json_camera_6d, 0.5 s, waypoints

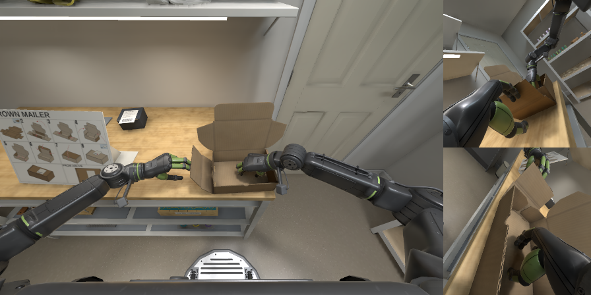R 119 114 633, 3 49 87, -97 -21 15, 50, tips 13 16 123, 23 81 125, 6 80 125, -10 40 65, -22 40 58. L -140 96 559, 69 30 65, -66 63 41, 51, tips 15 -14 124, 23 -80 125, 6 -80 125, -10 -40 67, -21 -39 60. Base. Head 0 48. Camera 1423, 0 -67 -74
{"right": {"position": [0.119, 0.114, 0.633], "rotation": [-0.258, 0.847, -0.464, -0.966, -0.213, 0.147], "gripper": 0.050, "thumb": [0.013, 0.016, 0.123], "index": [0.023, 0.081, 0.125], "middle": [0.006, 0.080, 0.125], "ring": [-0.010, 0.040, 0.065], "little": [-0.022, 0.040, 0.058]}, "left": {"position": [-0.140, 0.096, 0.559], "rotation": [0.289, 0.713, -0.639, -0.659, 0.632, 0.408], "gripper": 0.051, "thumb": [0.015, -0.014, 0.124], "index": [0.023, -0.080, 0.125], "middle": [0.006, -0.080, 0.125], "ring": [-0.010, -0.040, 0.067], "little": [-0.021, -0.039, 0.060]}, "base": [0.000, 0.000, 0.000], "head": [-0.002, 0.837]}

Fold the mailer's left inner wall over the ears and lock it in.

{"right": {"position": [0.126, 0.129, 0.646], "rotation": [-0.254, 0.843, -0.474, -0.965, -0.190, 0.178], "gripper": 0.051, "thumb": [0.015, 0.015, 0.124], "index": [0.024, 0.082, 0.126], "middle": [0.006, 0.080, 0.125], "ring": [-0.010, 0.040, 0.064], "little": [-0.021, 0.040, 0.058]}, "left": {"position": [-0.062, 0.074, 0.555], "rotation": [0.122, 0.738, -0.663, -0.638, 0.570, 0.518], "gripper": 0.052, "thumb": [0.015, -0.014, 0.124], "index": [0.023, -0.080, 0.125], "middle": [0.006, -0.080, 0.125], "ring": [-0.010, -0.040, 0.067], "little": [-0.021, -0.039, 0.060]}, "base": [0.000, 0.000, 0.000], "head": [-0.002, 0.836]}
